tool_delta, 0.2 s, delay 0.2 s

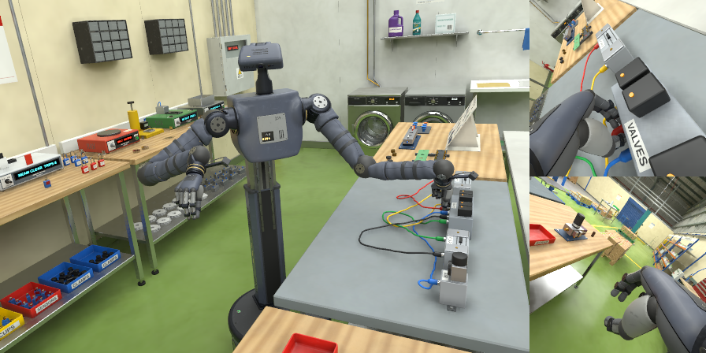R -268 535 1223, -3 94 -35, -19 -35 -92, 33, tips 15 23 125, 24 71 126, 6 71 125, -10 41 66, -21 39 60. L 664 720 1538, 1 100 1, -38 1 -92, 12, tips 12 -35 124, 22 -62 126, 7 -62 125, -10 -43 56, -22 -42 51. Base. Camera 778, -3 33 94, 100 8 0

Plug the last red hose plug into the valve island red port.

R501501500500500500501t499500500m500500500r500500500l500500500 L486499504491556508508t500503500i500496500m500496500r500500500l500500500
